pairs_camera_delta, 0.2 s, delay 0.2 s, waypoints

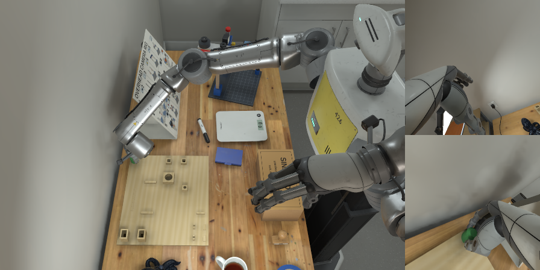R -284 91 1414, 0 59 80, -50 -69 52, 23, tips 15 29 134, 26 69 136, 7 69 135, -11 45 61. L 147 112 624, -47 60 64, 86 17 48, 104, tips 9 10 133, 25 -112 135, 6 -113 135, -11 -113 131. Base. Camera 1229, 0 -59 -81

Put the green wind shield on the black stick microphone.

R: position x=+25 y=-33 z=-31 rotation rx=+0.3 ry=+4.7 rz=+6.5 grip=-15 thumb thumb_x=+1 thumb_y=+17 thumb_z=-4 index index_x=-2 index_y=-10 index_z=-3 middle middle_x=+0 middle_y=-7 middle_z=-2 ring ring_x=+0 ring_y=+0 ring_z=+0 | L: position x=+0 y=+0 z=+0 rotation rx=-0.1 ry=+0.4 rz=-0.2 | base forward=+0 left=+0 turn_left=+0.0
